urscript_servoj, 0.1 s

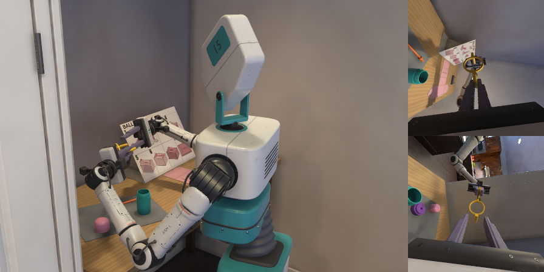R joints 51 30 -16 56 -59 94 -150, 571 -170 283, 2 100 -5, 27 4 96, 46. L joints 31 8 -17 100 -91 66 57, 497 -67 301, 14 -99 -1, 27 3 96, 9. Torso joints 367. Base. Camera -332 1264 913, 34 -88 -33, -93 -37 2
servoj([0.8930, 0.5281, -0.2801, 0.9859, -1.0354, 1.6401, -2.6186]) # right
rq_move(164) # right
servoj([0.5475, 0.1403, -0.2951, 1.7440, -1.5828, 1.1575, 1.0002]) # left
rq_move(237) # left
set_torso([0.367])
set_base([0.000, 0.000, 0.0000])

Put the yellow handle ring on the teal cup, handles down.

servoj([0.9331, 0.5643, -0.2879, 0.9246, -1.0461, 1.7027, -2.6571]) # right
servoj([0.5454, 0.1475, -0.2982, 1.7640, -1.5942, 1.1552, 1.0017]) # left
rq_move(254) # left
set_base([0.000, 0.000, -0.0003])
